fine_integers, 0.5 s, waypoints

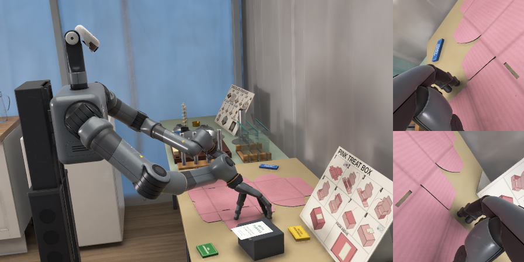R 636 -175 797, -5 -27 -96, 100 -6 -3, 96, tips 17 -13 122, 29 106 123, 6 107 125, -18 107 121. L 601 251 806, -11 26 -96, -98 -21 5, 96, tips 17 13 122, 29 -106 123, 6 -107 125, -18 -107 121. Base. Camera 267 -1598 1562, 12 95 -28, 99 -14 -6
63591,-17494,79681,21489,20315,-3316,9600,1684,-1272,12193,2910,10636,12335,560,10703,12460,-1797,10683,12107,60093,25137,80636,-23102,18820,3771,9600,1694,1270,12194,2906,-10601,12348,560,-10693,12458,-1799,-10701,12100,0,0,0

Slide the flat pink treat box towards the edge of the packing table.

63578,-17504,79364,21515,20378,-3541,9600,1682,-1267,12195,2905,10593,12350,560,10697,12462,-1797,10676,12109,60167,25205,80203,-23104,18823,3786,9600,1694,1270,12194,2906,-10601,12348,560,-10693,12458,-1799,-10701,12100,2,0,3
